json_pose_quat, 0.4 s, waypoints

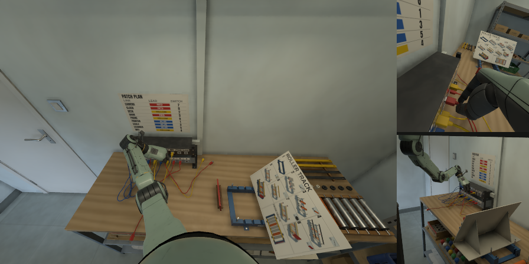R 692 231 167, 32 -6 -95, -17 -99 1, 0, tips 20 43 149, 22 65 151, 8 52 90, -14 49 80. Base. Head 0 41. Camera 114 0 902, 75 0 -66, 0 -100 0
{"arm": {"position": [0.692, 0.231, 0.167], "rotation": [0.017, 0.983, -0.082, 0.164], "gripper": 0.000, "thumb": [0.020, 0.043, 0.149], "index": [0.022, 0.065, 0.151], "middle": [0.008, 0.052, 0.090], "ring": [-0.014, 0.049, 0.080]}, "base": [0.000, 0.000, 0.000], "head": [0.004, 0.722]}

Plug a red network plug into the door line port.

{"arm": {"position": [0.709, 0.233, 0.168], "rotation": [0.015, 0.983, -0.075, 0.164], "gripper": 0.001, "thumb": [0.022, 0.066, 0.141], "index": [0.026, 0.042, 0.141], "middle": [0.008, 0.052, 0.087], "ring": [-0.014, 0.049, 0.077]}, "base": [0.000, 0.000, -0.001]}
